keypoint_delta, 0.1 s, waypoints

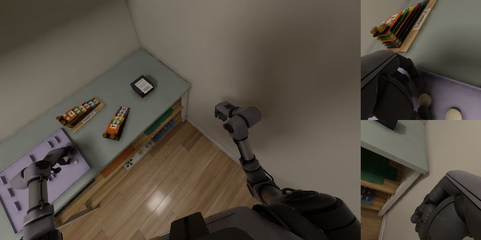R 214 638 272, 0 100 0, -43 0 90, 0, tips 21 44 80, 20 48 125, 5 43 75, -11 40 66, -27 37 60. L -674 774 60, 0 100 0, 22 0 -98, 14, tips 16 -26 109, 23 -67 110, 5 -44 74, -11 -40 66, -27 -38 60. Base. Head -17 69. Camera 784, 0 93 36, 100 0 0

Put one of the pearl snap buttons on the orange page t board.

R499500499t500500500i499499500m500501501r500500500l500500500 L499507500502500496500500505t500500499i500500500m500500500r500500499l500499500 B500500500 E501500
